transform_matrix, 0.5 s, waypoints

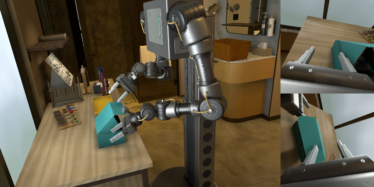R 377 -31 222, 78 33 -52, 56 0 83, 62. L 435 152 90, 86 -16 -49, -18 -98 0, 79. Base. Camera 502 1094 641, -22 -91 -35, -96 26 -9
right matrix: -0.275 0.555 0.785 0.377 0.943 0.000 0.331 -0.031 0.184 0.832 -0.524 0.222; gripper: 0.062
left matrix: 0.486 -0.181 0.855 0.435 -0.087 -0.983 -0.159 0.152 0.870 0.003 -0.493 0.090; gripper: 0.079
base: 0.000 0.000 0.000

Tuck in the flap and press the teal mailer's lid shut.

right matrix: -0.265 0.594 0.760 0.380 0.944 0.000 0.329 -0.032 0.195 0.804 -0.561 0.180; gripper: 0.054
left matrix: 0.492 -0.184 0.851 0.436 -0.096 -0.983 -0.157 0.151 0.865 -0.005 -0.501 0.083; gripper: 0.080
